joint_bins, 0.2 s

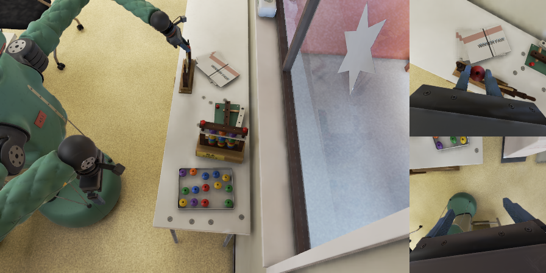R joints 7 118 19 129 128 -91 42, 470 -402 385, 0 0 -100, 0 -100 0, 110. L joints 99 69 -95 118 65 -72 58, 778 390 173, 57 5 -82, 8 -100 0, 32. Torso joints 466. Base. Camera 731 -736 1221, 7 49 -87, 99 -10 3

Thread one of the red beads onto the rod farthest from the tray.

128 128 128 128 128 128 128 255 119 128 126 128 119 135 132 3 128 128 128 128
